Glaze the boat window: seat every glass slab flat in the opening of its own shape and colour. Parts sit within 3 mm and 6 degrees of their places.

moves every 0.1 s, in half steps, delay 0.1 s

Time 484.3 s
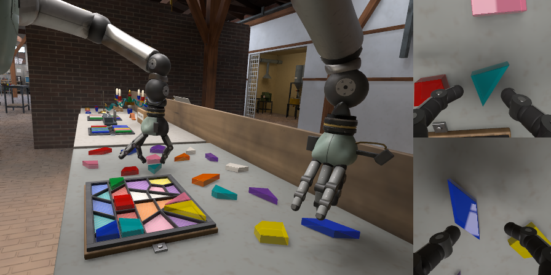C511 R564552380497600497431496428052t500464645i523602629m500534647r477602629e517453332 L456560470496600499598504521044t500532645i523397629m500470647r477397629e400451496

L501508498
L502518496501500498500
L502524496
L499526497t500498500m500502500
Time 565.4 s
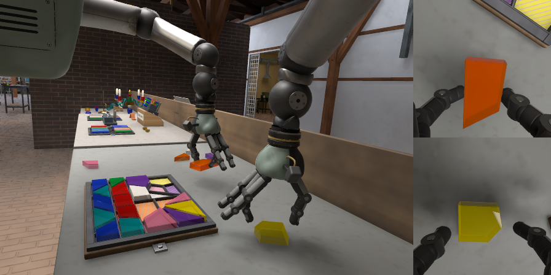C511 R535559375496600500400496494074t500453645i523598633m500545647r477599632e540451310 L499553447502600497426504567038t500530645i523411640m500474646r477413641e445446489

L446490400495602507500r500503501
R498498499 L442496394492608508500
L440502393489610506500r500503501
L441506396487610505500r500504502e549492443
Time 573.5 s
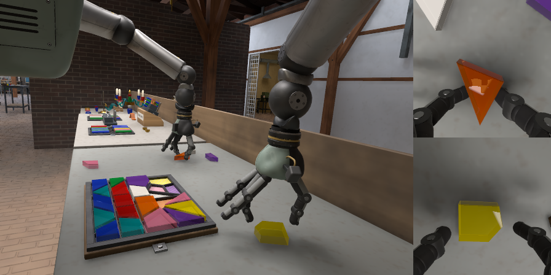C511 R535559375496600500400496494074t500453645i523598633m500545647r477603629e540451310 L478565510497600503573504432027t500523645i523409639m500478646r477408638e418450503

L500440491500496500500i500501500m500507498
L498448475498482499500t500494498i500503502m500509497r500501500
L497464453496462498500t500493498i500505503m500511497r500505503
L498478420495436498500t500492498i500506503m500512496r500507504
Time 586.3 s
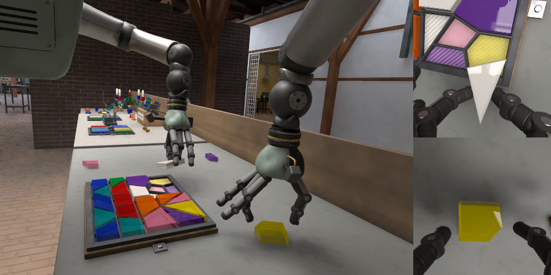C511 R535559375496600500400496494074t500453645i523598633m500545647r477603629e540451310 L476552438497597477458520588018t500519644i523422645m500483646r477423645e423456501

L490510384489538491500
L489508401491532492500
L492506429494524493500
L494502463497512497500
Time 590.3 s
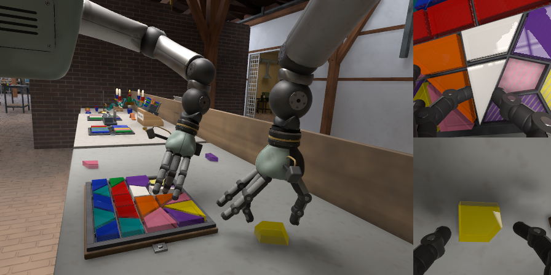C511 R535559375496600500400496494074t500453645i523598633m500545647r477603629e540451310 L476561412472593474487523596019t500520644i523422645m500483646r477423645e452463481

L499500497t500501500m500499500
L500498496t500504500m500497500
Lt500509500i500492496m500491500r500492496
Lt500511500i500486492m500487500r500486493
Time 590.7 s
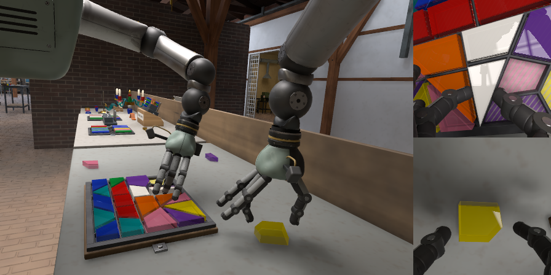C511 R535559375496600500400496494074t500453645i523598633m500545647r477603629e540451310 L476561411472593474487523596021t500521644i523422645m500482646r477423645e452463481

Lt500512501i500483489m500486501r500482490
Lt500512501i500487491m500485502r500484490
L499500502t500511501i500489492m500495501r500489491
L498494504t500515501i500491494m500498500r500493494
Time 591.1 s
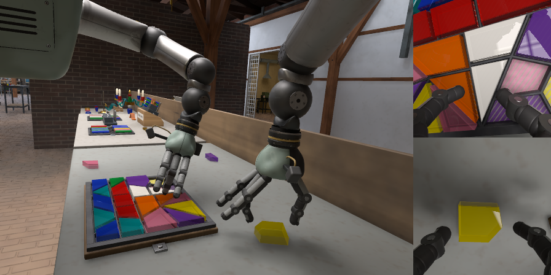C511 R535559375496600500400496494074t500453645i523598633m500545647r477603629e540451310 L476561411472592474487523596039t500527644i523407636m500470646r477405636e452463481

L499486506t500518501m500498500
L500476504t500517501
L498470505502498501500t500511500r500496496
L488472519506488501500t500497500i500498498
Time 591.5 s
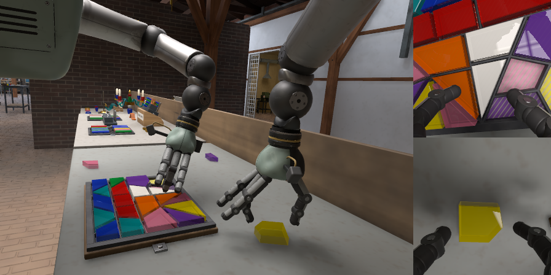C511 R535559375496600500400496494074t500453645i523598633m500545647r477603629e540451310 L476558411472593474487523596057t500541645i523399631m500467646r477401633e452461482

L475480537510476502500t500492500
L459486563515458505500t500491500e449486547
L444490587524442506500e426480559
L431494599526432505500e416466562
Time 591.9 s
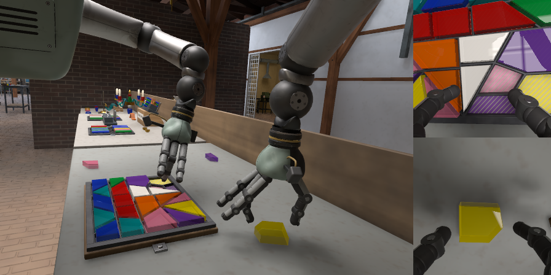C511 R535559375496600500400496494074t500453645i523598633m500545647r477603629e540451310 L472554419475594477468515594055t500539645i523399631m500466646r477402633e445458489

L419498600526426505500r500496496e397466562
L411498594525424502500e383486558
L407498588523424501500e372494549
L400500583522422501500e363494538
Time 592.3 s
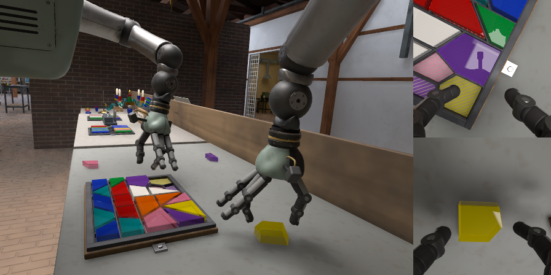C511 R535559375496600500400496494074t500453645i523598633m500545647r477603629e540451310 L455553441484597484424498564053t500536645i523399631m500466646r477402633e422453502

L396502579520422498500r500496496
L394508574519422497500
L390514567517422496500
L388518560516422494500
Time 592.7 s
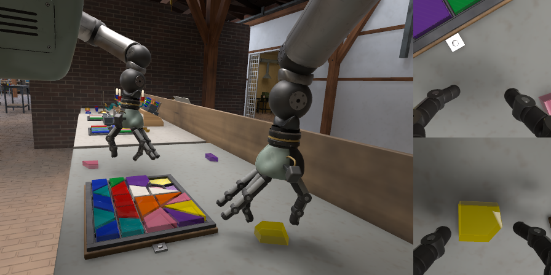C511 R535559375496600500400496494074t500453645i523598633m500545647r477603629e540451310 L433554459493599492401494509053t500536645i523399631m500466646r477402633e387453508

L388520556514424493500r500496496
L399518545512434492500
L418514534510448493500
L448508519504466495500
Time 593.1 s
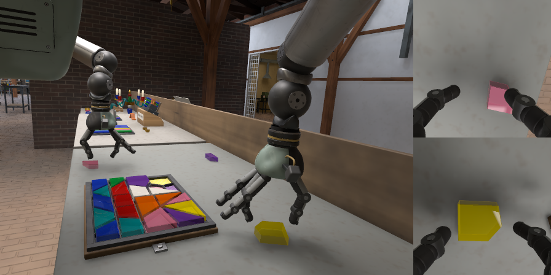C511 R534558375496600500400496494074t500453645i523598633m500545647r477603629e540451310 L410558471501600500411501454053t500536645i523399631m500466646r477403634e348455497

L476504509501484498500r500496496
L492500503503494499500
hold
L499498497500500500500
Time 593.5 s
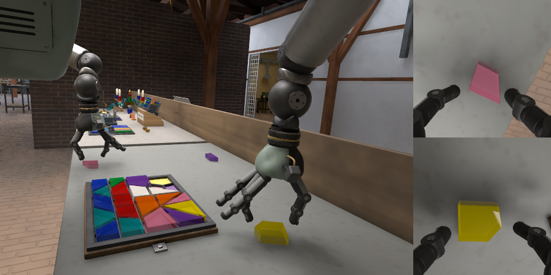C511 R535559375496600500400496494074t500453645i523598633m500545647r477603629e540452310 L403560474503600503420504440053t500536645i523399631m500466646r477403634e336454489

Lr500496497
hold
hold
Lr500496496
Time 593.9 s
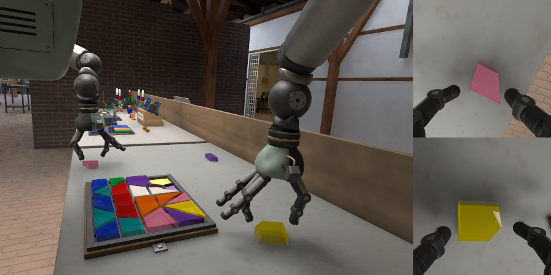C511 R534558375496600500400496494074t500453645i523598633m500545647r477603629e540451310 L403560474503600503420504440053t500536645i523399631m500466646r477402633e336454489

L502500496
Lr500496497
hold
L499498497
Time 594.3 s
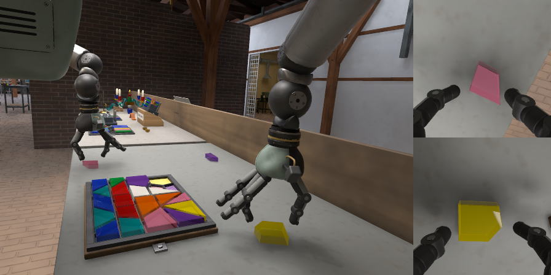C511 R535559375496600500400496494074t500453645i523598633m500545647r477603629e540451310 L403560474503600502420504440053t500536645i523399631m500466646r477401632e336454489

Lr500499499
hold
L499504497500502500500
L498512495500506500500
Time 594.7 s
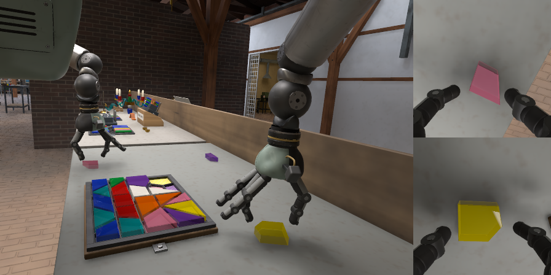C511 R535558375496600500400496494074t500453645i523598633m500545647r477603629e540451310 L403560474503600502420504440053t500536645i523399631m500466646r477398629e336454489

L496518494500506500500
L497524497500504500500
L499522497t500497500i500498498m500503500
L499514497t500493500m500507500
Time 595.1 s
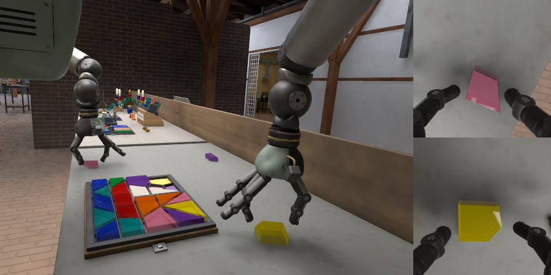C511 R535558375496600500400496494074t500453645i523598633m500545647r477603629e540451310 L403565473503600502418504443052t500536645i523399631m500466646r477398629e338454491

Lt500490500m500510500
Lm500507500
Lt500496499i500498498m500505499r500501501
Lt500493498i500501501m500511497r500505504
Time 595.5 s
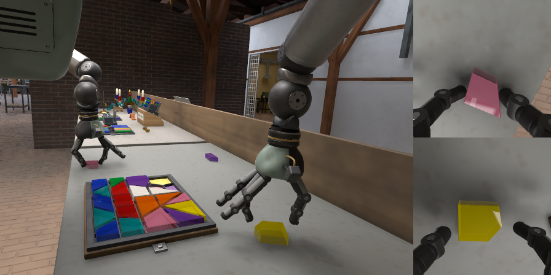C511 R535559375496600500400496494074t500453645i523598633m500545647r477603629e540451310 L403566473503600502418504443037t500528645i523400631m500474646r477398629e339454491

Lt500493498i500505504m500512497r500506505
Lt500495499i500507505m500508498r500506505
Lt500494499i500507505m500508498r500506505
L499492497i500507505r500506505
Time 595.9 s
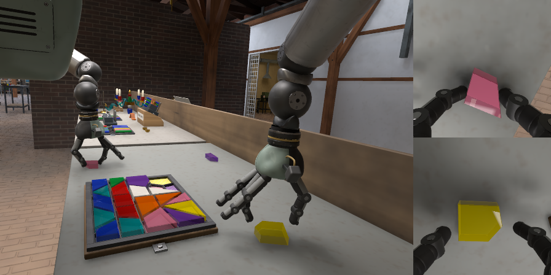C511 R535559375496600500400496494074t500453645i523598633m500545647r477603629e540451310 L403566473503600502418504443034t500528644i523406636m500476646r477403634e339454491

L499480497t500493499i500507504m500509498r500507505
L499462497i500507504r500506504
L499448497500502500500i500506504r500503502
L506448496502510501500t500493498i500507504m500511497r500504502
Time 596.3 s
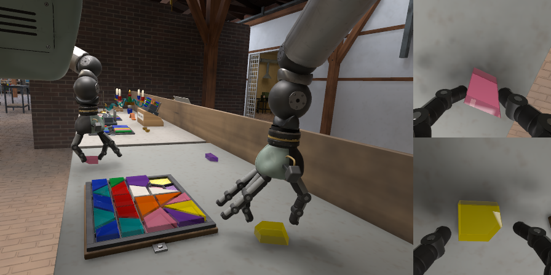C511 R535559376496600500400496494074t500453645i523598633m500545647r477603629e540451310 L403560473503600502418504443034t500527645i523414641m500475646r477411640e337454490

L519460495501524503500t500492498m500513497r500504502
L540474489500546504500t500490498i500502501m500514496
L558482482499570506500t500490497i500501500m500516495r500504502
L571486472497588507500t500488497i500501500r500504502
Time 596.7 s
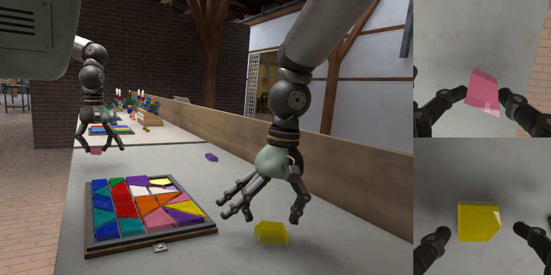C511 R534558375496600500400496494074t500453645i523598633m500545647r477603629e540452310 L409552472502600502406502467033t500527645i523419644m500476646r477415642e341454493

L575492463496596509500t500489497r500504502e647498564
L575496454495602507500i500503501m500516495r500504502e656492548
L572498451493602506500
L568498445491600505500
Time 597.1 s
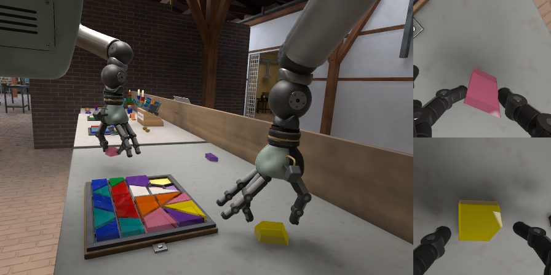C511 R535559376496600500400496494074t500453645i523598633m500545647r477603629e540451310 L425551464496600499408497540033t500527645i523421645m500476646r477419644e371453506

L567498442489602504500e646484505
L564498443488602503500e641476492
L563498445488600503500
L561498440487600501500r500502500
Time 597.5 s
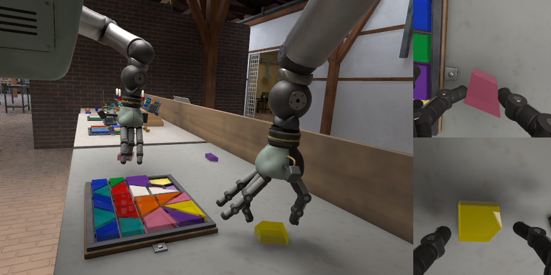C511 R535558375496600500400496494074t500453645i523598633m500545647r477603629e540451310 L440551452490599496463499593033t500527645i523422645m500476646r477420645e402451507

L560498437483602499500
L560502439482600501500e602498462
L558506438480600500500
L559508436478602499500
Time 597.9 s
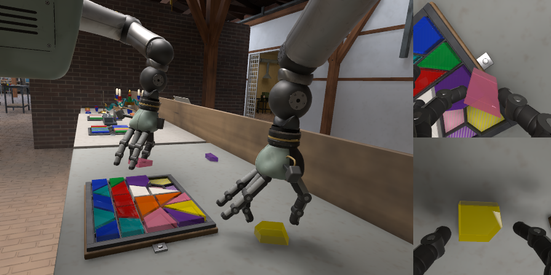C511 R535558375496600500400496494074t500453645i523598633m500545647r477603629e540451310 L454552439484599494538512592033t500527645i523422645m500476646r477423645e426451500

L556510437479598497500
L552508442479590497500e575502448
L541508450481578498500e563496451
L529506464486556496500
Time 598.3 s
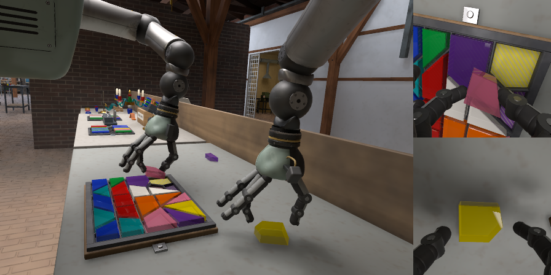C511 R535559375496600500400496494074t500453645i523598633m500545647r477603629e540451310 L466554425478597492588523542033t500527645i523422645m500476646r477422645e445452489

L515502480491532496500
L503500493496512498500
L498498499498504499500
hold
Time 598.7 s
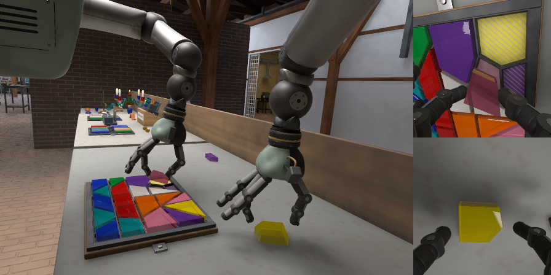C511 R535559375496600500400496494074t500453645i523598633m500545647r477603629e540451310 L469555421477597491595524521033t500527645i523422645m500476646r477422645e451451484

hold
hold
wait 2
L495500502
hold
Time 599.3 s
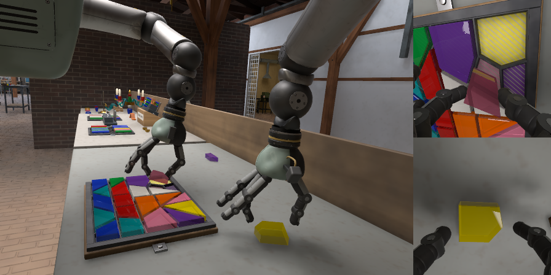C511 R535559375496600500400496494074t500453645i523598633m500545647r477603629e540451310 L469555421478597491595524520033t500527645i523422645m500476646r477422645e451451484

hold
hold
R498508499 L497506501500502500500
R500518500 L498516499
R499524502500498500500 L498520499
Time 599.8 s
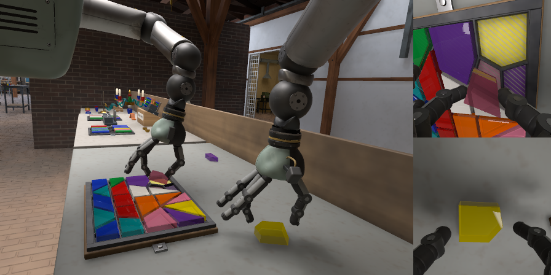C511 R535559375496600500400496494074t500453645i523598633m500545647r477603629e540452310 L469556422477597491595524520033t500527645i523422645m500476646r477422645e450452484

R497524501t500501500m500499500 L500520500
R498518499t500504500m500495500 L497516501
R498510499t500508500m500492500 L496512500502500501500t500492498m500512497
Rt500511500m500489500 L497508501t500497499m500504499
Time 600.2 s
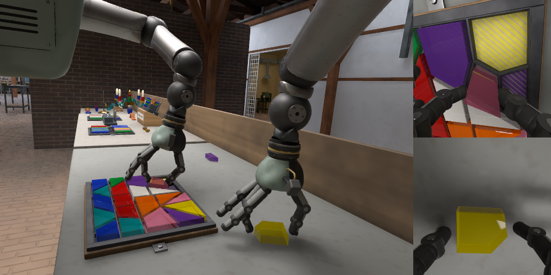C511 R535565375496600500400496493073t500454645i523598633m500544647r477603629e540454312 L469560422477597491595524520033t500527645i523422645m500476646r477422645e451455483

R496500500t500501500m500498500r500499501 L498504499500500500500t500501500m500499500
Rt500505499i500503497m500492498r500497503
Rt500508498i500499500m500486497r500494505 Lt500501500
Rt500512498i500497503m500482496r500494505 L494498499t500501500m500499500
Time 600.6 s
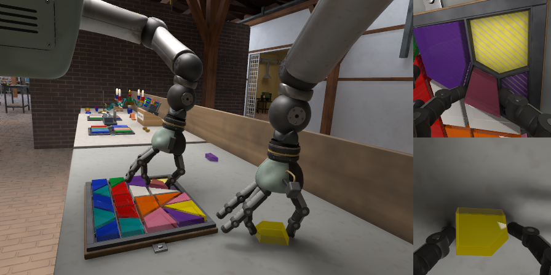C511 R535565375496600500400496493060t500460645i523598633m500537647r477602629e540455312 L469561422477597492595524520036t500528645i523422645m500474647r477422645e452456483

Ri500495503m500484497r500494505 Lt500503500i500497499m500496500r500497499
Rt500512499i500496503m500483497r500494505 L494498499t500507500i500490495m500491500r500490495
Ri500496503r500494505 Lt500508500i500484491m500489500r500486493
Ri500493504r500493505 Lt500508500i500485491m500488501r500486492
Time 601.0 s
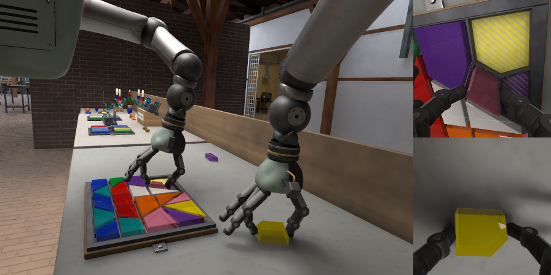C511 R535565375496600500400496493056t500461645i523592638m500535646r477596635e540455312 L468561422477597492595524520039t500531645i523419644m500474646r477419644e451455483

Ri500497502 Lt500503500i500487491m500493501r500487492
R498496499 L497496501i500490492m500499500r500489491
R498484499i500497502m500482497r500498501 L497490501t500499500i500493494m500502500r500492493
R497468501i500497502r500497502 L500484500t500498500i500495496m500502500r500496496
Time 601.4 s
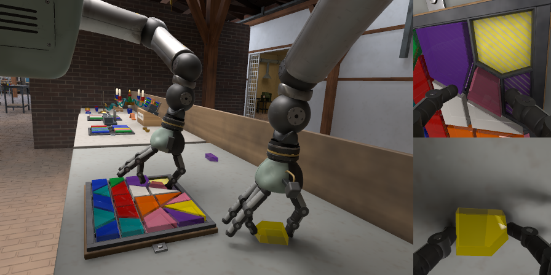C511 R535565375496600500400496493055t500462645i523588640m500535646r477589640e540455312 L468561422477597492595524520055t500537645i523402633m500464647r477402633e451455483

R497452501 L498474499t500495500m500505500r500496496
R494442504500498500500 L498468504t500495500m500505500
R484450512498488499500e503470512 L505474519501500498500m500505500
R468464528499474497500t500512498i500501499r500500499e504474535 L515482541t500496499i500501501m500505499r500496496
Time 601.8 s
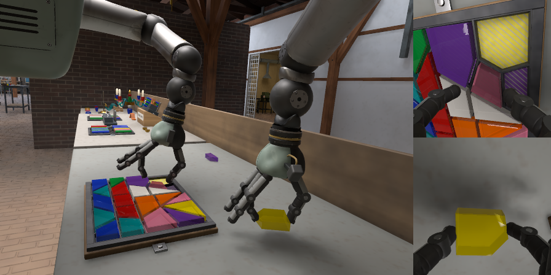C511 R535556376496600500400496493055t500462645i523585642m500535647r477586642e540450310 L468556422477597492595524520048t500534645i523397629m500468647r477402633e451452484

R449478547499456497500e505486559 L527486573502496496500t500499500i500501500m500501500r500495496
R432484566501440498500r500500499e502488586 L538490602503494493500t500497499m500504499
R421490577498430499500i500498501r500495502 L543496617503494493500t500500501i500499499m500500501
R414492582500424500500i500497502r500493503 L547496623503494493500i500496496
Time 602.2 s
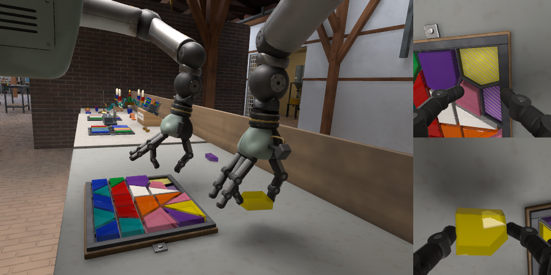C511 R525551385498600498407497462055t500462645i523586642m500535647r477586641e541446321 L474553437480598493595521522042t500531645i523400631m500471646r477400632e444447489

R411498579500422500500 L545500622503494493500t500501500i500496496
R414496578500422500500i500498501r500496502 L547498621506494492500i500496496m500499500
R414498576498424499500e461492620 L547500621506494492500i500497498
R414500578498424499500e450490620 L549500622506494492500i500498498e501496498
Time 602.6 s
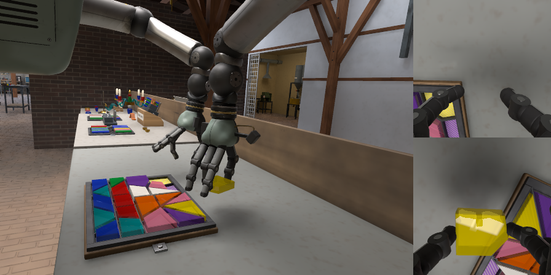C511 R506550403499600497445497417055t500462645i523583643m500535647r477579644e537445347 L485553464485599494595516527042t500531645i523400632m500471647r477398630e437445494

R416502577497424501500 L547506621503494493500i500497497
R415504581497424501500i500499500 L551508623504494491500i500499499
R416510577497424501500 L546518619505494493500i500499499
R420510574497426501500 L546520614505494493500
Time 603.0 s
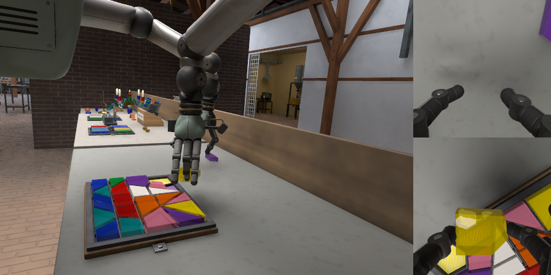C511 R487551420502600494500494400055t500462645i523582644m500535647r477578645e524444372 L497555492491599496594510532043t500531645i523398629m500471647r477398630e438445494

R429508563498436504500i500497501 L540518598505496493500e548550466
R441506551498448504500 L533514580505496493500e545552461
R465504530500466500500 L519508546e537540466
R484500512500484500500 L510502517
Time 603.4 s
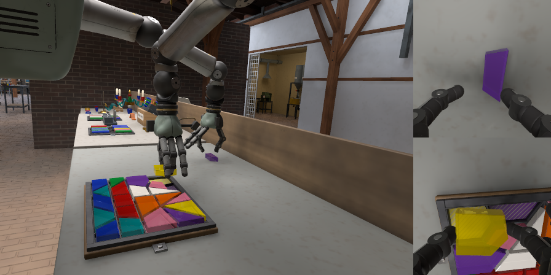C511 R471554435503600493548492412055t500462645i523579644m500535647r477578645e508445389 L506559515495600498593506536043t500531645i523398629m500471647r477398630e447454487

L503500503503500499500
hold
hold
hold
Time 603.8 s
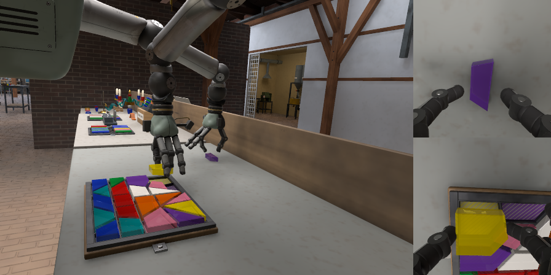C511 R469554437504600493554492416055t500462645i523579645m500535647r477578645e505445391 L508559518496600499593504536043t500531645i523398629m500471647r477398630e449457485

hold
hold
L497496492
R502498495 L495496491
